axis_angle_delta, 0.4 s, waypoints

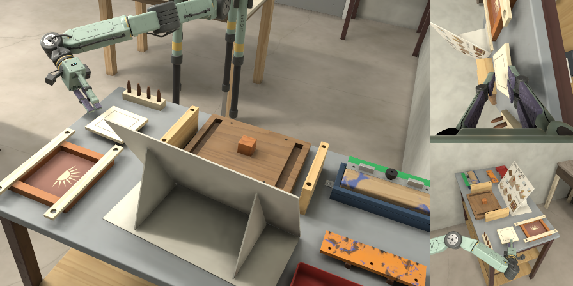R 807 -406 54, 77 54 -34, -28 -20 -94, 24. Base. Camera 1925 -188 792, -78 11 -62, 9 99 6

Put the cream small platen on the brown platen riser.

position: 1.4 0.9 -2.6; rotation: 0.27 -0.01 -0.96 0.5
base: 0.0 0.0 0.0
